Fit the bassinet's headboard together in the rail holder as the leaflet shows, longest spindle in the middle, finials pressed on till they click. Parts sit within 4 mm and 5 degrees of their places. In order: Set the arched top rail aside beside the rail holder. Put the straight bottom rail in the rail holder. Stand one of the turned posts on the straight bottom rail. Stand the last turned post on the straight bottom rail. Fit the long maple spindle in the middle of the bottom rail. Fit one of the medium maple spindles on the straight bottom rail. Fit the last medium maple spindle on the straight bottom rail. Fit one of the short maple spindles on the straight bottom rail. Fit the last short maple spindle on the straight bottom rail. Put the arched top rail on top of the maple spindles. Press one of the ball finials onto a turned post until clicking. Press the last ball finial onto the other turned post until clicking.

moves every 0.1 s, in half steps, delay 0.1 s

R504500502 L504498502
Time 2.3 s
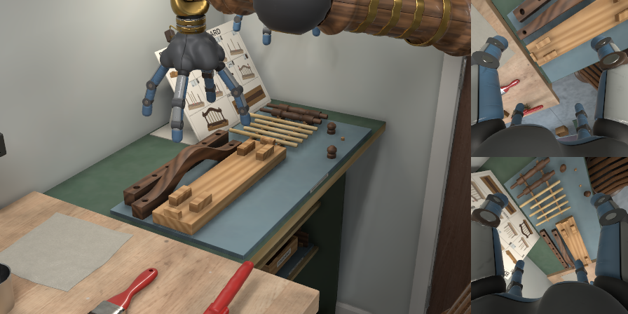C526 R530609671500600500473500404195t500390679i609500679m500609679r391500679e559554573 L481626561500600500528500596195t500610679i610500679m500390679r390500679e523543466

R504494502 L502492502
R504480502e498484504 L502480502e496486504
R502464502e498466504 L504464500e496470504
R504452502e498458504 L504450500e498460504
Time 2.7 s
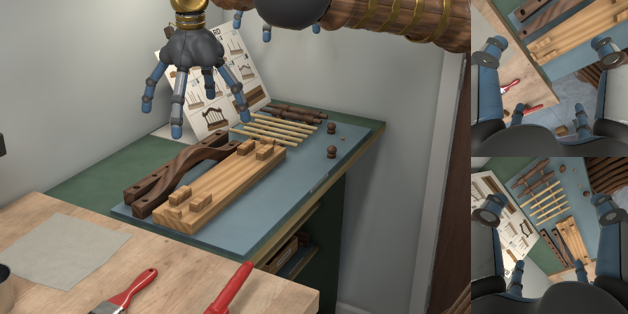C526 R530606671500600500473500404195t500390679i609500679m500609679r391500679e559553573 L480623561500600500528500596195t500610679i610500679m500390679r390500679e523542466

R504454502e498462504 L504452502e498464504
R504460502e496466504 L504458502e496468504
R502460502e496466504 L502460502e494468504
R502458502e496462504 L502458502e496462504
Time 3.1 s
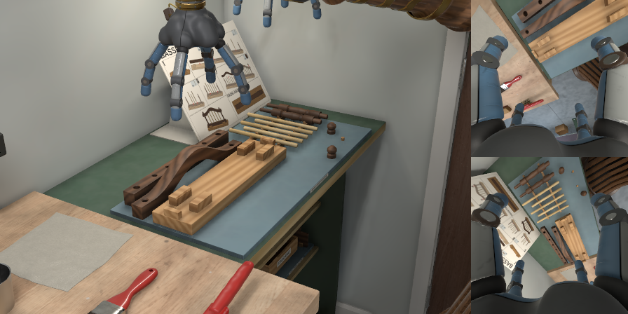C526 R530597671500600500473500404195t500390679i609500679m500609679r391500679e560544573 L481613561500600500528500596195t500610679i610500679m500390679r390500679e524532466

R502462502e498462502 L502462502e496464504
R504476502e498474502 L504474502e494476504
L504490502
hold
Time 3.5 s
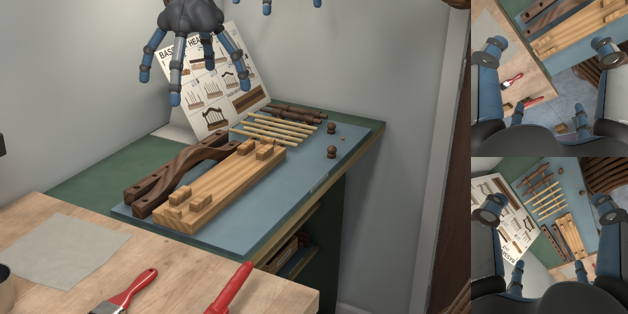C526 R530590671500600500472500404195t500390679i609500679m500609679r391500679e559535573 L481606561500600500528500596195t500610679i610500679m500390679r390500679e523524466

hold
hold
hold
B498503502
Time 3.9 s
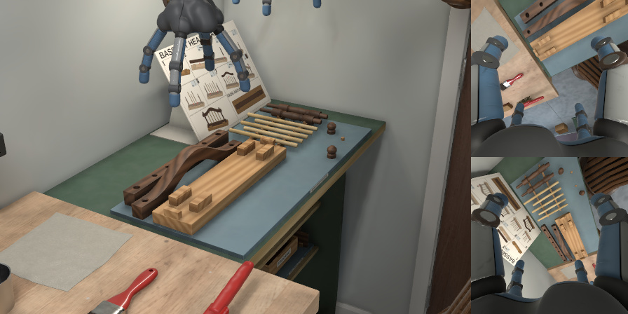C526 R530590671500600500473500404195t500390679i609500679m500609679r391500679e559535572 L480607561500600500528500596195t500610679i610500679m500390679r390500679e523524466

B491512508
B481524516
B474532521
B473532522
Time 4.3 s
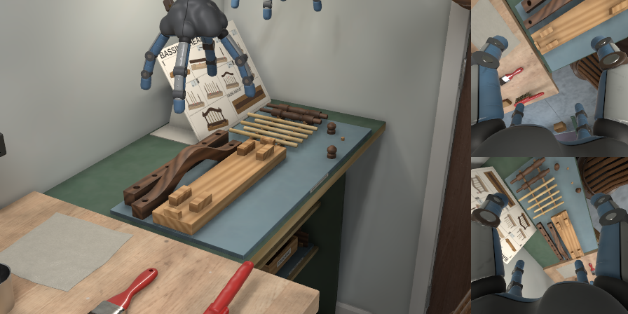C526 R530591661500600499476499403195t500390679i609500679m500609679r391500679e562535564 L484607549500600499525501597195t500610679i610500679m500390679r390500679e528524457

B479526518
B489513510
hold
hold
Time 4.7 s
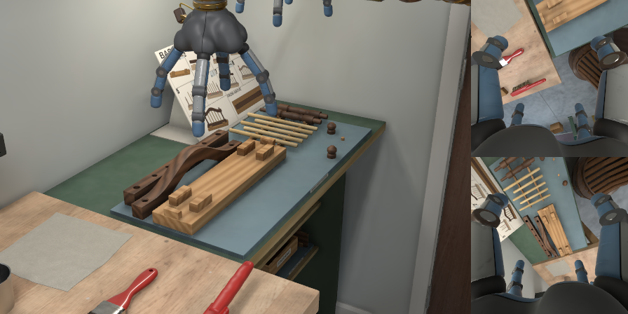C526 R532589639500600501480501402195t500390679i609500679m500609679r391500679e568536546 L491606525500600501520499598195t500610679i610500679m500390679r390500679e540524437

hold
hold
hold
hold
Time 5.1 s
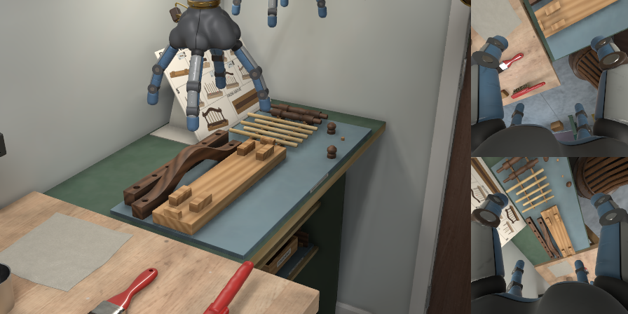C526 R530591645500600499480500402195t500390679i609500679m500609679r391500679e567535548 L489607531500600499521500598195t500610679i610500679m500390679r390500679e539524439

hold
hold
hold
R498506504500502500500t500502500i499500500m500499500r501500500 L498498502 B500500500
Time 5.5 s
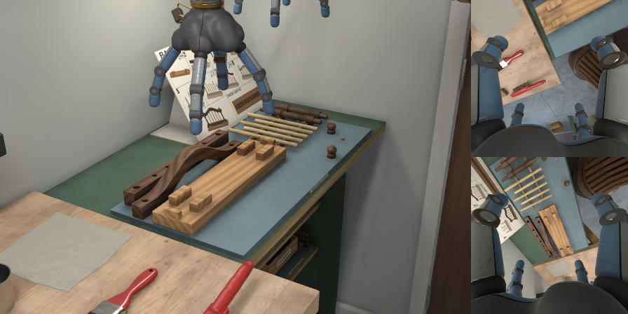C526 R531590642500600500480500402195t500390679i609500679m500609679r391500679e568535547 L490607529500600500520500598195t500610679i610500679m500390679r390500679e540524438

R496508492500506500500t500507500i493500500m500493500r507500500 L495498486
R487516481500512500500t500512500i488500500m500488500r512500500 L488496469
R475528475500518502500t500511500i489500500m500489500r511500500 L476496459
R458544472500524502500t500508500i489500500m500489500r511500500 L461498450
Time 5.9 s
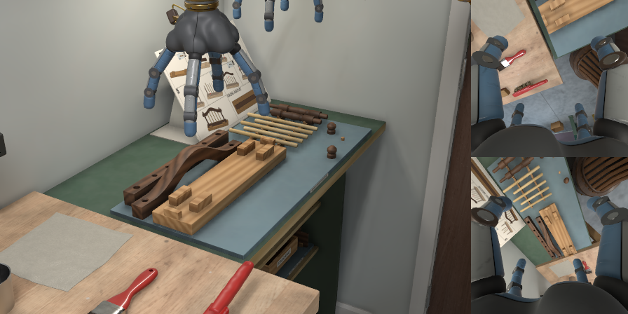C526 R528593640500600500473500404180t500400679i600500679m500600679r400500679e568537546 L487607525500600500520500598195t500610679i610500679m500390679r390500679e541525436

R448554469500530500500t500505500i489500500m500489500r511500500 L451500440
R444562465498534500500t500505500i489500500m500489500r511500500 L444500431
R442564461498536502500t500506500i489500500m500489500r511500500 L442498427
R442566459500538502500t500507500i489500500m500489500r511500500 L446496427
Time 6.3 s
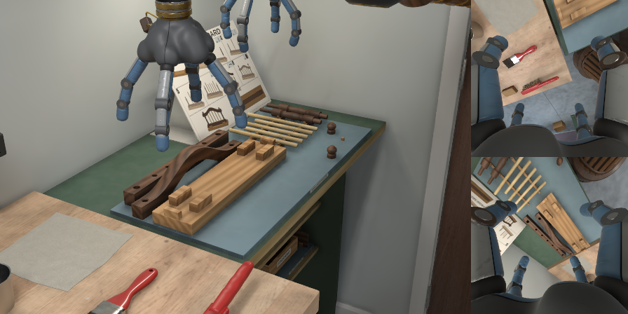C526 R516606632501600500451500413159t500408679i587500679m500587679r413500679e569545544 L475607510501600500520500598195t500610679i610500679m500390679r390500679e543527432

R442566459500538502500t500508500i489500500m500489500r511500500 L452496432
R440564459500538502500t500508500i489500500m500489500r511500500 L461496444
R440566459500538502500t500509500i489500500m500489500r511500500 L470498458
R440566459498538504500t500509500i488500500m500488500r512500500 L481498475
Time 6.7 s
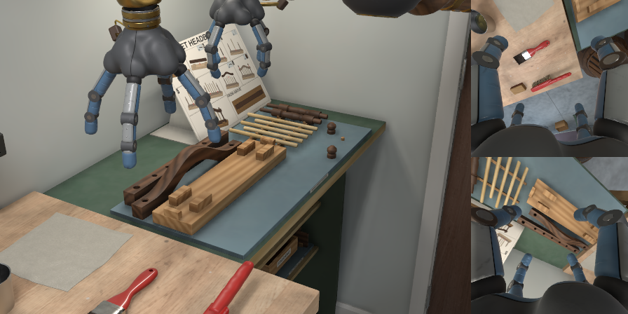C526 R502621623502600500428501430136t500418679i574500679m500574679r426500679e569553543 L465607496501600501520499598195t500610679i610500679m500390679r390500679e545529429

R440566461498538504500t500509500i488500500m500488500r512500500 L489498489
R440564459498538502500t500509500i488500500m500488500r512500500 L498496496
R440564459500538502500t500511500i488500500m500488500r512500500
R442562461500536504500t500512500i487500500m500487500r513500500
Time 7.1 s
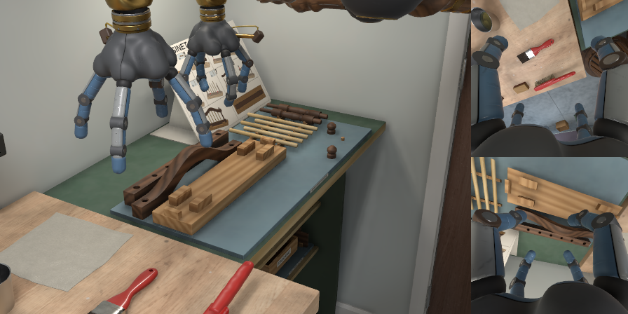C526 R488636613502600500411501454110t500430679i560500679m500560679r440500679e568560545 L462607493500600500520500598195t500610679i610500679m500390679r390500679e545529428

R446556465500532504500t500512500i487500500m500487500r513500500
R456546470498526504500t500512500i487500500m500487500r513500500
R467534478498520504500t500513500i494500500m500494500r506500500
R479520487498514502500t500513499i495500499m500495499r505500499
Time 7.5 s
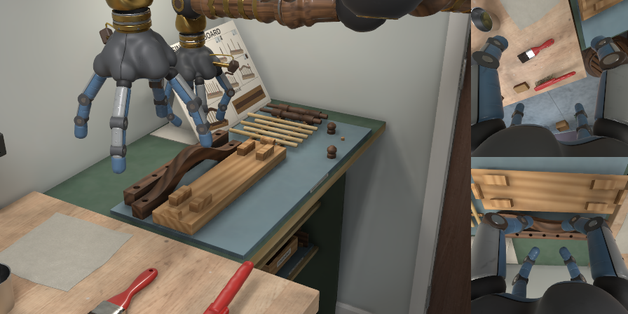C526 R477647606501600500403501476080t500445679i544500679m500545679r456500679e565565550 L462607493500600500520500598195t500610679i610500679m500390679r390500679e545529428

R492510494500508502500t500506499
R498504498t500506498i487500496m500487496r513500496
Rt500502500i499500500m500499500r501500500
Rt500503501i501500501m500501501r499500501
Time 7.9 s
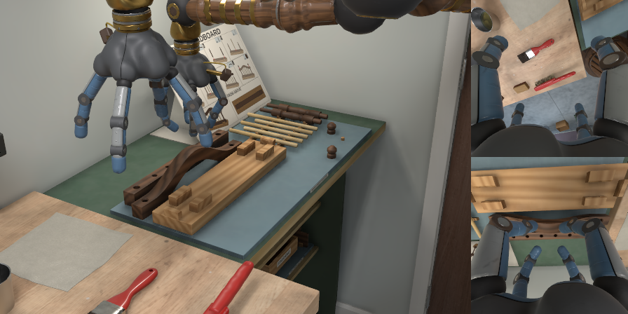C526 R475650604500600500402500481062t500456678i537500677m500537677r463500677e564566551 L462607493500600500520500598195t500610679i610500679m500390679r390500679e545529428

Rt500502501
Rt500504499i494500498m500494498r506500498
Rt500502500i501500500m500501500r499500500
R504496504 L504496504
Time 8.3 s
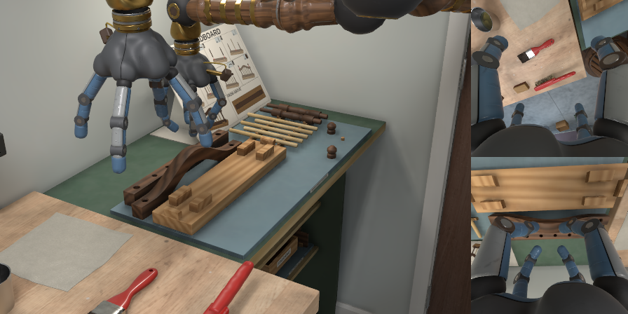C526 R475650604500600500402500481058t500459678i537500678m500537678r463500678e564566551 L462607493500600500520500598195t500610679i610500679m500390679r390500679e545529428

R506496504 L506496504
hold
L504496502
hold
hold
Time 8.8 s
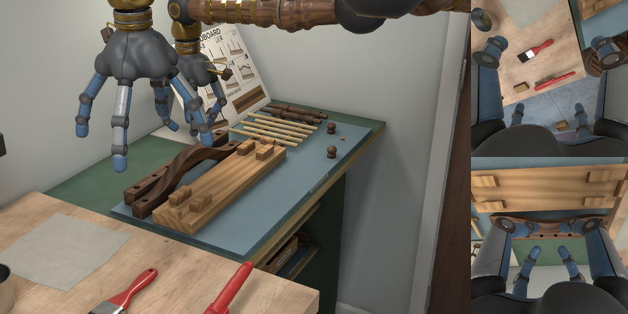C526 R475650604500600500402500481062t500459679i540500679m500541679r460500679e565566551 L463606493500600500520500598195t500610679i610500679m500390679r390500679e545529428

hold
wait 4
R502508502t500499500i501500500m500501500r499500500
R500524504
R498548504e495538520
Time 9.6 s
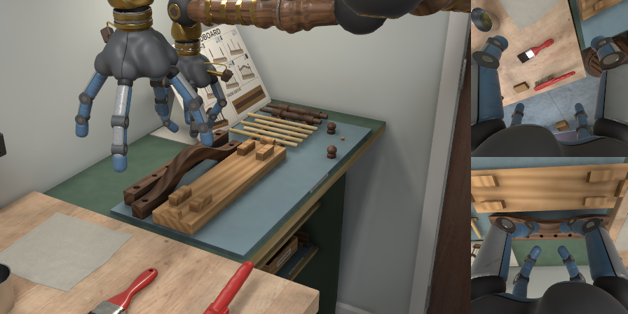C526 R475651604500600500402500481062t500459679i541500679m500541679r459500679e564567551 L463606493500600500520500598195t500610679i610500679m500390679r390500679e545529428

R496564504
R500564504
R502552502
R502538500
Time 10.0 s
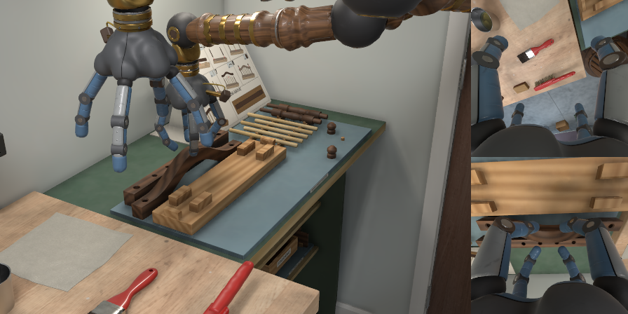C526 R474664605501600500402501481063t500458679i541500679m500541679r459500679e564574554 L463606494500600500520500598195t500610679i610500679m500390679r390500679e545529428

R504526500
R504514502
hold
hold
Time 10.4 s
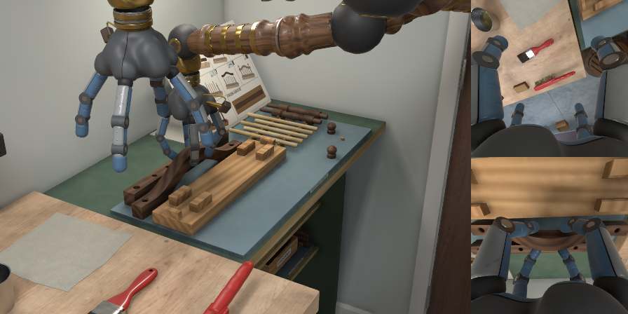C526 R474670605500600500402500481063t500458679i541500679m500541679r459500679e564577556 L463606493500600500520500598195t500610679i610500679m500390679r390500679e545529428

hold
Rt500505500i495500500m500495500r505500500
hold
Rt500505500
Rt500505500i495500500m500495500r505500500
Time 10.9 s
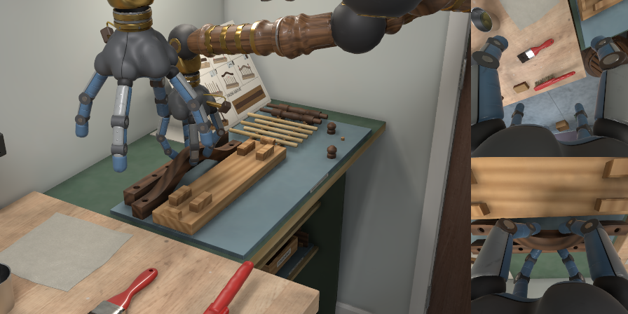C526 R474670605500600500402500481055t500463679i538500679m500538679r462500679e564577555 L463606493500600500520500598195t500610679i610500679m500390679r390500679e545529428

Rt500505500i495500500m500495500r505500500
Rt500505500m500495500r505500500
Rt500500499i495500500m500501500r499500500
Rt500504498i495500498m501494497r506499497
Rt500507497i490500496m501488495r512499495
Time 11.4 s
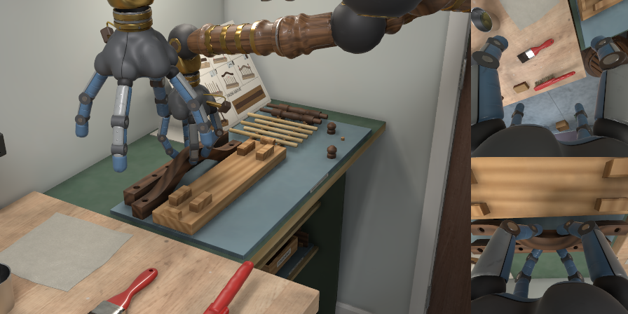C526 R474670605500600500402500481050t500466679i533500679m499536679r465501679e564577555 L463606493500600500520500598195t500610679i610500679m500390679r390500679e545529428

Rt500511496i487501494m501483493r517499493
R502488502i488502494m502485494r515498494
R502472502i489503495m503488495r513496495
R502454502i490505495m505490495r512494495
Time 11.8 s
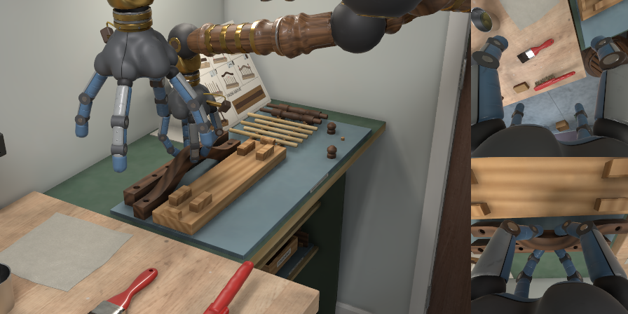C526 R474669605500600500402500481042t500469678i530497678m497530678r469504678e564577555 L463606493500600500520500598195t500610679i610500679m500390679r390500679e545529428

R504440502r512493495
R506434500
R510434497
R525448489t500509496i490507496m506490496r512491495
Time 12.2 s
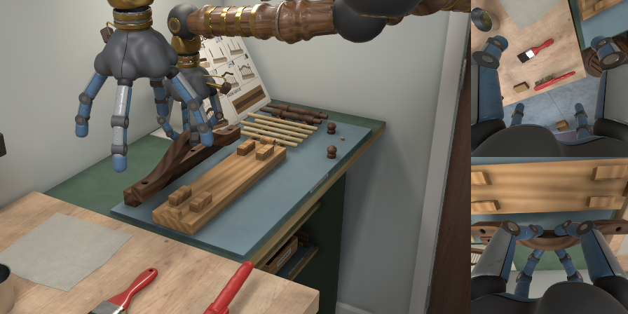C526 R474656605500600500402500481042t500469678i530497677m497531677r469503678e564571553 L463606493500600500520500598195t500610679i610500679m500390679r390500679e545529428

R555472471
R574492456
R580496452i490507495m507490496r512490495e557510435
R580496452
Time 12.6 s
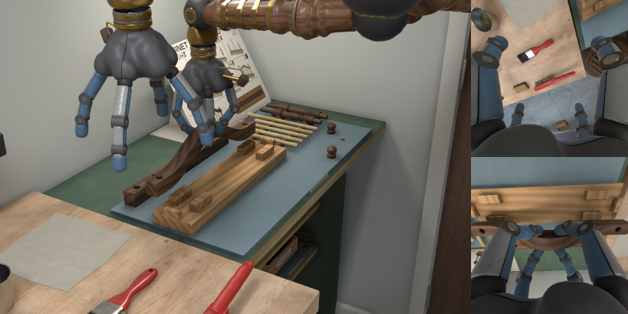C526 R486651597499600500402499481042t500469678i530498678m497531677r469503678e572567542 L463606493500600500520500598195t500610679i610500679m500390679r390500679e545529428

R580498454
R578500454
R578500456i490509495m508490496r512489494
R574504458
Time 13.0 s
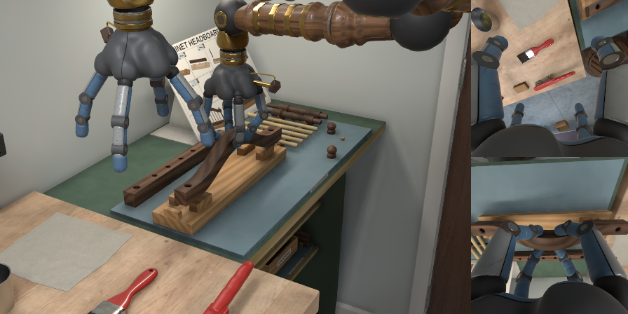C526 R503651587499600500402499481042t500469678i530498677m497531678r469503678e586568527 L463606493500600500520500598195t500610679i610500679m500390679r390500679e545529428

R562514463e548512467
R543528476m509490495e533524482
R520542491
R504550502
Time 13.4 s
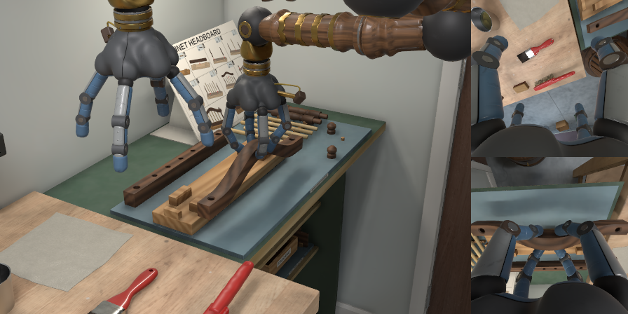C526 R514656580499600500402500481042t500469678i530498677m497531678r469503678e598570519 L463606493500600500520500598195t500610679i610500679m500390679r390500679e545529429

R500552504
R502546502i489510495m510490496
R504536500
R504520500
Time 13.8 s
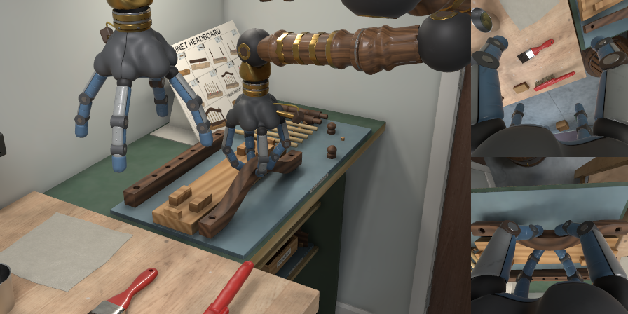C526 R514668580501600500402501481042t500469678i530498678m497531678r469503678e597576521 L463607494500600500520500598195t500610679i610500679m500390679r390500679e545529429

R504506502
hold
hold
R502500502t499507497i492507496m507492496r509492496
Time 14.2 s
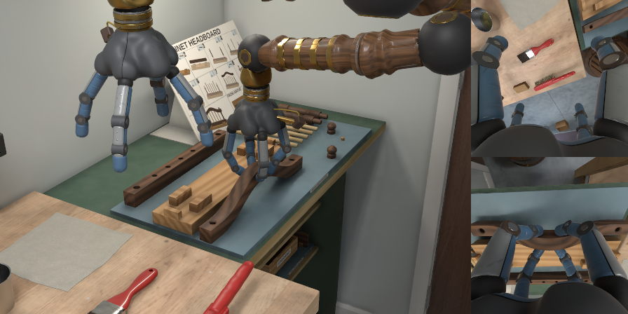C526 R514670580500600500402500481042t500469678i530498678m497531678r469503678e598577521 L463606493500600500520500598195t500610679i610500679m500390679r390500679e545529428

Rt500502499i497502499m503497499r503497499
Rt500499500i501500500m500501500r499500500
Rt500499500i501500500m500501500r499500500
Rt500498500i502501500m501502500r498499500
Rt500498500i503501500m501503500r498499500
Rt500494500i507501500m502506500r494498500
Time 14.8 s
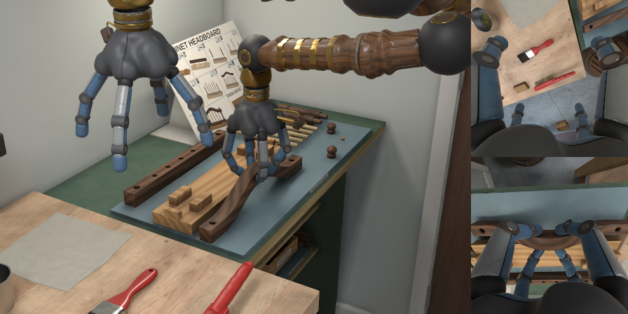C526 R514670580500600500402500481047t500467679i532498678m497533678r467504678e598577521 L463606493500600500520500598195t500610679i610500679m500390679r390500679e545529429

Rt500489500i512502501m502511501r489497500
Rt500491500i509502501m502508501r491498500
Ri506501501r495498501
R504496502t500499500m501502500
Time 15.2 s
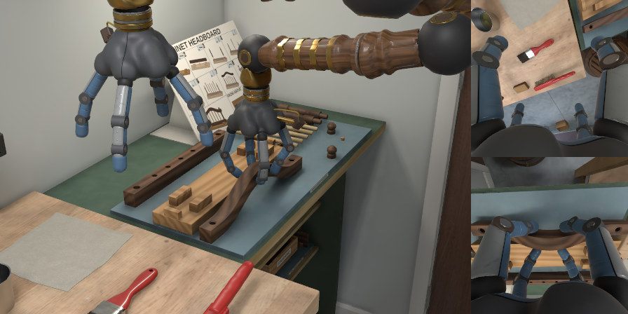C526 R514670580500600500402500481066t500456679i542500679m499542679r457501678e597578521 L463606493500600500520500598195t500610679i610500679m500390679r390500679e545529429

R504492502i501500500
R502484502
R498470504
R494456506e490486503
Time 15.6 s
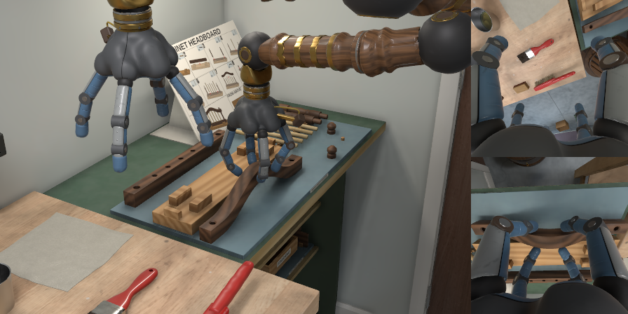C526 R514668580500600500402500481068t500456679i543500679m500544679r457500679e598577521 L463606493500600500520500598195t500610679i610500679m500390679r390500679e545529429

R485448515
R473448527
R456456540
R443468553
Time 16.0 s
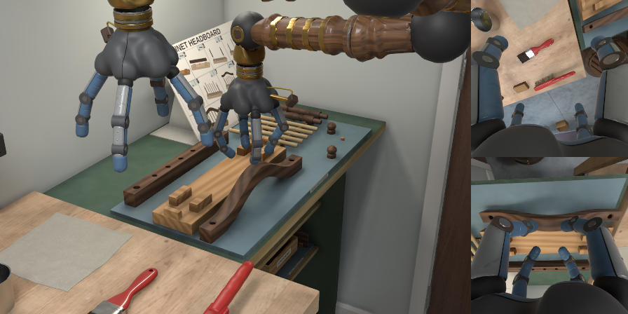C526 R509657584500600500402500481068t500456679i544500679m500544679r457500679e594572522 L463606493500600500520500598195t500610679i610500679m500390679r390500679e545529429

R429478562500498500500
R423488568
R422490570500498502500e422502580
R422490570e428504584
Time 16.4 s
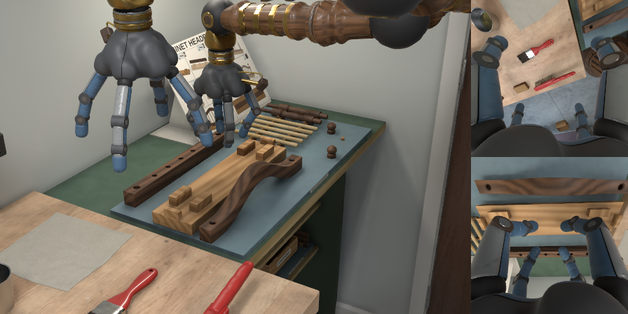C526 R493653598501600500402501480068t500456679i544500679m500544679r457500679e578569535 L463606493500600500520500598195t500610679i610500679m500390679r390500679e545529429

R423494568498498502500e433506590
R425498566e437504593
R433510562500498504500e446504587
R441516553500498504500e456508582
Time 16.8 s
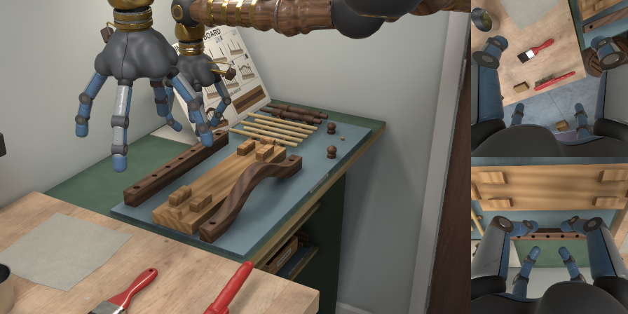C526 R475652612501600500402501479068t500456679i544500679m500544679r457500679e564569553 L463606493500600500520500598195t500610679i610500679m500390679r390500679e545529428

R458522538
R473526525
R487522511
R496514504
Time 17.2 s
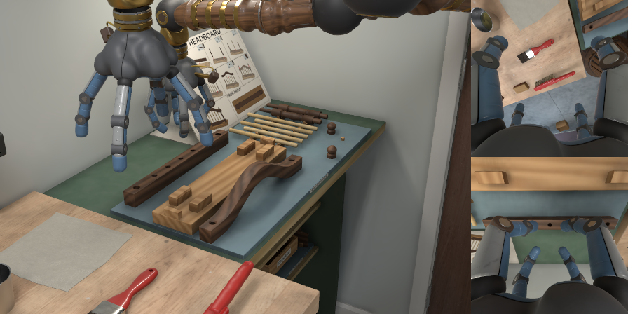C526 R466658620501600500402501478068t500456679i544500679m500544679r457500679e556571567 L463606494500600500520500598195t500610679i610500679m500390679r390500679e545529428

R502506502
R504502502
hold
hold
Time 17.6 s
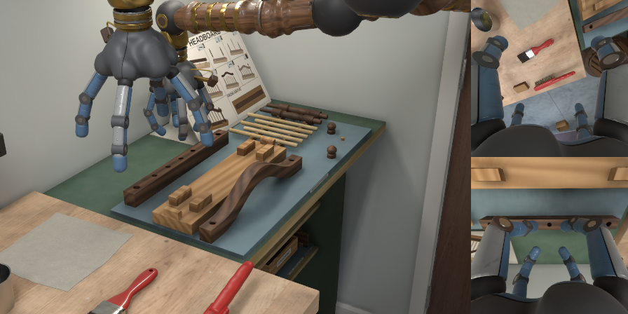C526 R466659620500600500402500478068t500456679i544500679m500544679r457500679e556572568 L463606493500600500520500598195t500610679i610500679m500390679r390500679e545529428

R502512502
R502528502
R502554502
R502572502
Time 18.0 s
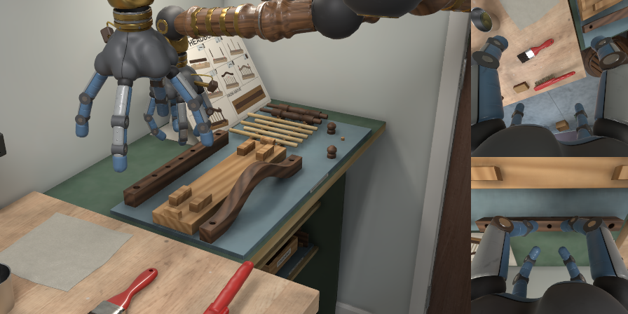C526 R466664620500600500402500478068t500456679i544500679m500544679r457500679e556574569 L463606493500600500520500598195t500610679i610500679m500390679r390500679e545529428

R504572502
R504560502
R504544502
R504530500
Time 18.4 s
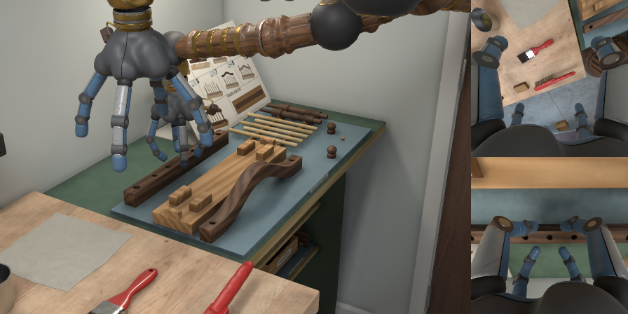C526 R466679620501600500402500478068t500456679i544500679m500544679r457500679e556581574 L463606494500600500520500598195t500610679i610500679m500390679r390500679e545529428

R502514500
hold
R504498502
hold
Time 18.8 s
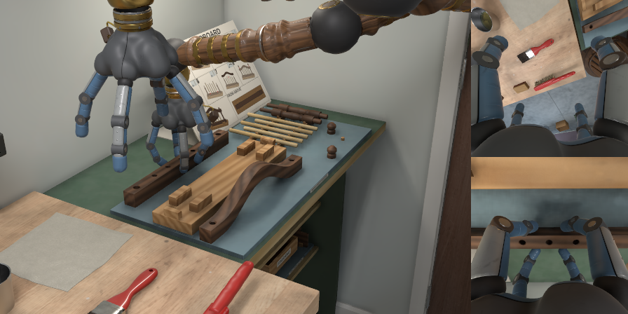C526 R466682620500600500402500478068t500456679i544500679m500544679r457500679e557583575 L463606493500600500520500598195t500610679i610500679m500390679r390500679e545529428

Rt500502500i497500500m500498500r504500500
Rt500504500i495500500m500495500r506500500
Rt500504500
Rt500504500i495500500m500495500r506500499
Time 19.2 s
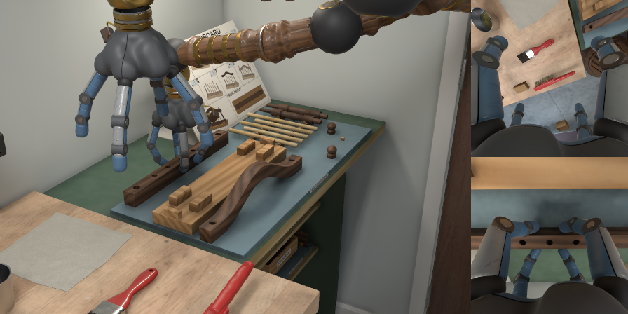C526 R466682620500600500402500478063t500459679i540500679m500541679r461500679e557583575 L463606493500600500520500598195t500610679i610500679m500390679r390500679e545529428

Rt500504500i495500500m500495500r506500499
Rt500504500i495500500m500495500r501500499
Rt500504500i495500500m500495500
Rt500504500i500501500m501500500r499499500
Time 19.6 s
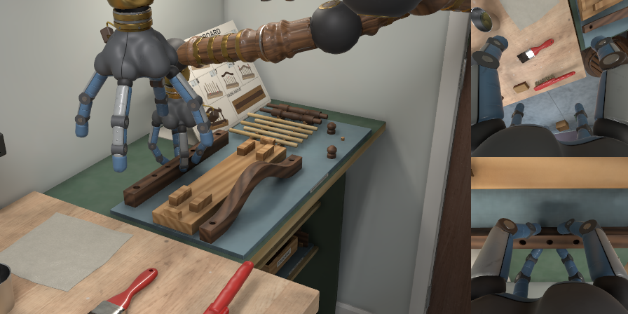C526 R466682620500600500402500478053t500463679i536500679m499536679r463501679e557583575 L463606493500600500520500598195t500610679i610500679m500390679r390500679e545529428

Rt500504500
Rt500502499i494501498m501494498r506499499
Rt500505497i487500495m501487495r512500495
Rt500508496i483500493m501482493r516500493
Ri486501494r514499494
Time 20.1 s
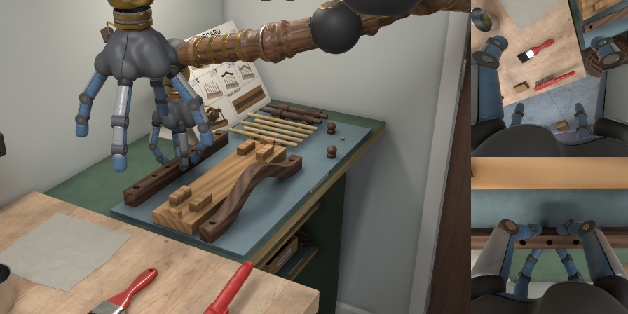C526 R466682620500600500402500478048t500466678i532498678m498534678r466502678e557583575 L463606493500600500520500598195t500610679i610500679m500390679r390500679e545529428

R504492502t500508496i488504495m503487494r511497496
R504484502m505488495r509495497
R508474498i489506495
R516464491m506489495r510494496
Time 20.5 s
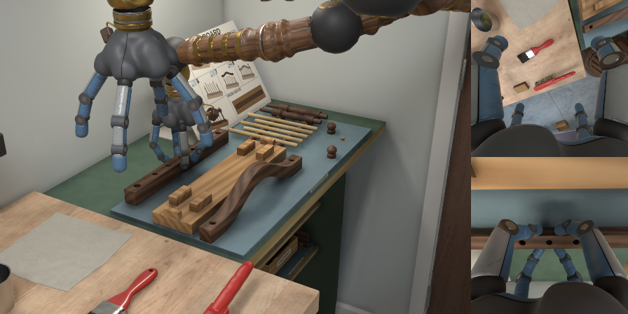C526 R466681620500600500402500478045t500467677i530497677m497531678r467503677e557583574 L463606493500600500520500598195t500610679i610500679m500390679r390500679e545529428

R527454483
R537448472i490507496r510493496
R550448461
R560452455i490508496m507489495r510492496
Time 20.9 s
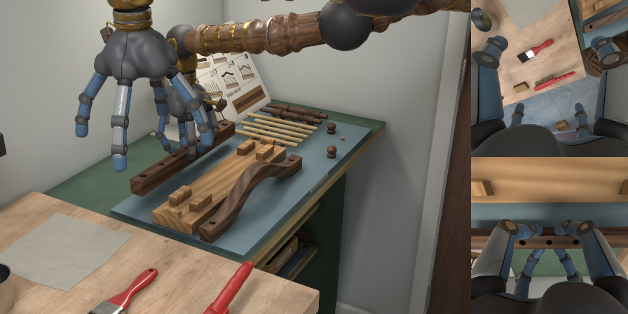C526 R472671615499600499402499478045t500467677i531497677m497532678r467503677e560579564 L463606493500600500520500598195t500610679i610500679m500390679r390500679e545529428

R568460450e540494430
R569470448
R566480451i489509495m508489495r510491496
R560490457
